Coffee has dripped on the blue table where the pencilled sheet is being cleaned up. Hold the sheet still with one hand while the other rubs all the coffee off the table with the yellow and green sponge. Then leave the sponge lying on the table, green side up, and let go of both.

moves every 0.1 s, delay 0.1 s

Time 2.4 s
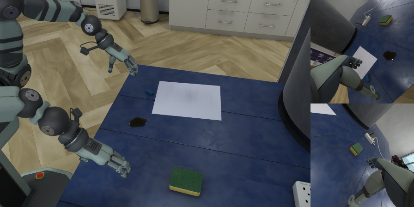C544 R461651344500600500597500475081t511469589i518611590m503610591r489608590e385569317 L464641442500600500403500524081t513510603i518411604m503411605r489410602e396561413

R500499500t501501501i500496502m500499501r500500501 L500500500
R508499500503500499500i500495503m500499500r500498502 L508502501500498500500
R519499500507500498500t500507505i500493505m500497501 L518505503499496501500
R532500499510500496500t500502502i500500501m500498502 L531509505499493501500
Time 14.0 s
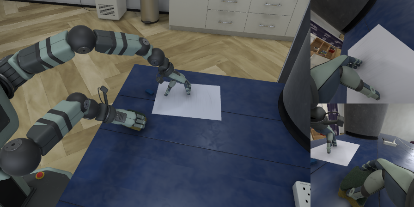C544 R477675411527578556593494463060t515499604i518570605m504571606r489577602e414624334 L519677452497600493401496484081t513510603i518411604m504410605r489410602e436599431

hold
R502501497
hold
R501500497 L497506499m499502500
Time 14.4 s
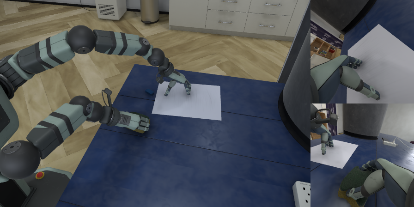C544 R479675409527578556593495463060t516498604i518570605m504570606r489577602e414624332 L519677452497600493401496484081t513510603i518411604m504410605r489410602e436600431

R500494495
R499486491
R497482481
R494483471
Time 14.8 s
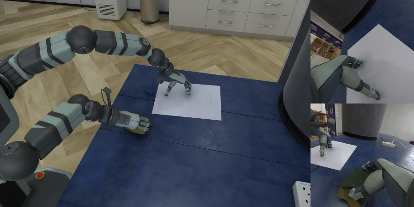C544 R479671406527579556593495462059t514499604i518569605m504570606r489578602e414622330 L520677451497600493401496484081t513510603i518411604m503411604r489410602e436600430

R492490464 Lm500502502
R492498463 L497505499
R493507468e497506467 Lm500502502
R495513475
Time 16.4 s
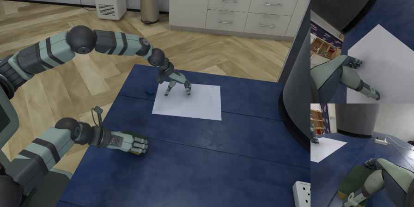C544 R475675385527579556593495462081t513479598i518598598m504596600r490598597e413622307 L520677451497600493401496484081t513510603i518411604m503411605r489410602e436600431

Rt499495495i500505497 Lm501501501
Rt501500499
R500498501 L497504499
R500490500 L500497499
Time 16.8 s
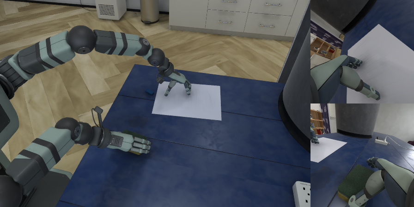C544 R475674385527579556593495462081t513471591i518607592m504608593r490608590e413622308 L519677452497600493401496484081t513510603i518411604m504410605r489410602e436599430

R499480499 L502486500
R496467498 L498469499
R492456497 L490455498m500499500
R483454493e494476494 L479452496m499499499
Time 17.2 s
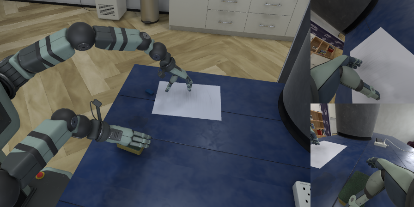C544 R475664385527579556593495462081t513471591i518607592m504608593r490608590e412617307 L520669452494600492402493484081t513510603i518411604m504411606r489410602e434597432

R476459489e493479489 L471459494e481468485
R471469486e490478486 L466469493
R469478485e487473486 L464477494
R472487487e486473488 L468485495
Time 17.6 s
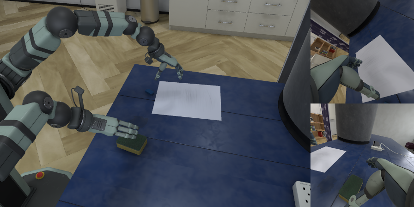C544 R463648380527578556593495462081t513471591i518607592m504608593r490608590e407604302 L505652449495600492402493484081t513510603i518411604m503411605r489410602e423579423

R478493490e488478491 L475491496
R488497494e493488495 L487496497
L496499499
hold
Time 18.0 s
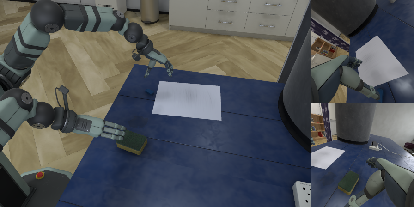C544 R457646377527578556592495462081t513471591i518607592m504608593r490608590e404597300 L499650448494600492402493484081t513510603i518411604m503411605r489410602e419575420

R499500500
hold
hold
R498499499 L498498499
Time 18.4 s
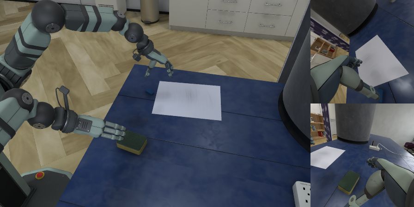C544 R457646377527579556592495462081t513471591i518607592m504608593r490608590e404597300 L499650448494600492402493484081t513510603i518411604m503411605r489410602e419575420

R498499499 L498498498
L498498498
R498499499
hold
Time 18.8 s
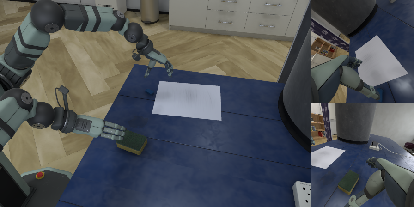C544 R457646377527579556593495462081t513471591i518607592m504608593r490608590e404597300 L499650448494600492402493484081t513510603i518411604m503411605r489410602e418575420

hold
hold
hold
hold
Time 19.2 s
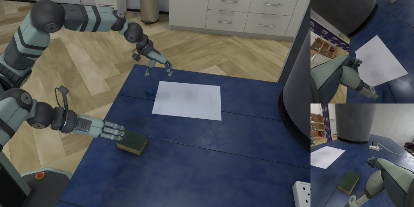C544 R457646377527579556593495462081t513471591i518607592m504608593r490608590e404597300 L499650448494600492402493484081t513510603i518411604m503411605r489410602e418575420

hold
hold
hold
hold
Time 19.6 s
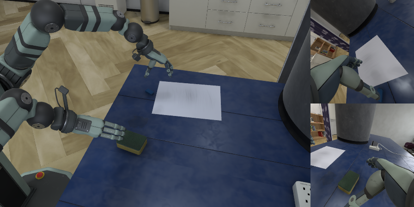C544 R457646377527579556593495462081t513471591i518607592m504608593r490608590e404597300 L499650448494600492402493484081t513510603i518411604m503411605r489410602e418575420

hold
hold
hold
hold
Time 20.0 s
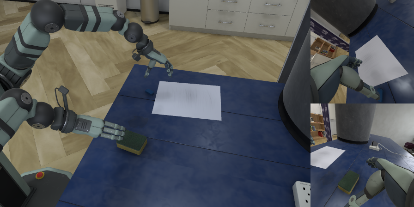C544 R457646377527579556593495462081t513471591i518607592m504608593r490608590e404597300 L499650448494600492402493484081t513510603i518411604m503411605r489410602e418575420

hold
hold
hold
hold
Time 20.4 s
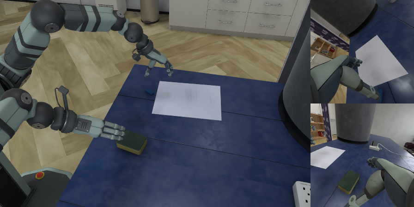C544 R457646377527579556593495462081t513471591i518607592m504608593r490608590e404597300 L499650448494600492402493484081t513510603i518411604m503411605r489410602e418575420

done
